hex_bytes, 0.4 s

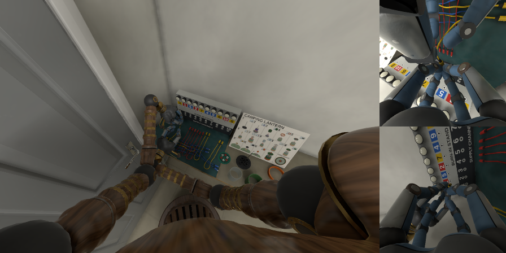R -101 750 499, 44 0 90, -78 49 39, 35, tips 0 -27 179, 28 0 178, 0 27 178, -28 0 179. L -73 759 590, 56 82 11, -75 55 -37, 3, tips 0 13 179, 11 -2 179, 1 -9 180, -6 1 179. Base. Head -10 54. Camera 945, 0 81 58, 100 0 0

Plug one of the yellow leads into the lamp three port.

8017FE8107D57F77FAD1D8008008008008008008008008008008008008018047FE80B7DF7B8FFF800800800800800800800800800800800800800800800800800
